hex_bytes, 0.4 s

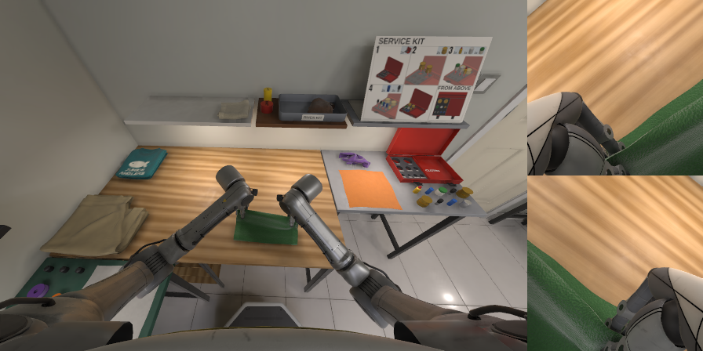R 116 681 351, -5 89 -45, 2 45 89, 1, tips 16 35 136, 26 52 135, 3 53 134, -11 51 131. L -87 680 384, -3 89 -46, -14 -46 -88, 0, tips 16 -37 135, 26 -53 135, 3 -53 134, -11 -51 131. Base. Head 0 48. Camera 737, 0 75 67, 100 0 0

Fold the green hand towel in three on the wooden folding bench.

7FA84D84C8388067F2FFF8008008008008008008008008008008008008037BF8597D57EE803FFF800800800800800800800800800800800800800800800800800
